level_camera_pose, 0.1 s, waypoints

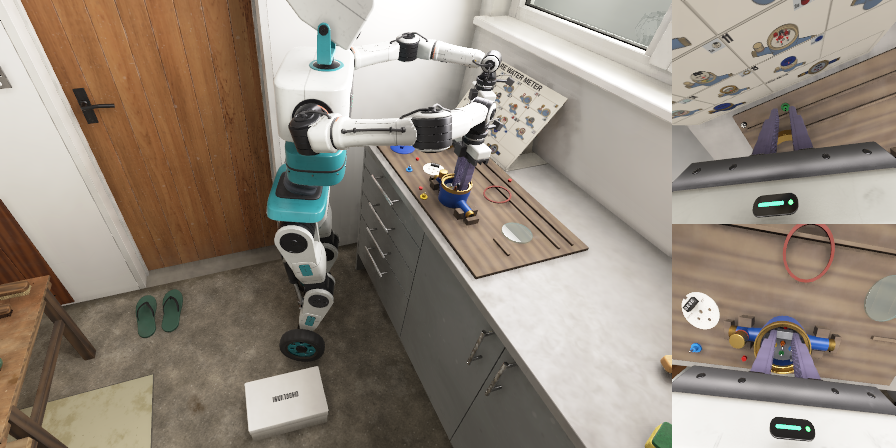R 410 737 1002, 0 100 1, 30 1 -95, 27. L 546 733 1366, 0 100 0, 5 0 -100, 20. Base. Camera 1719, 1 67 74, 100 -2 0
R602684501500600501530501405027 L637683591500600500505500400020 B500500500

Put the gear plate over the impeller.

R602678501500600500530500405031
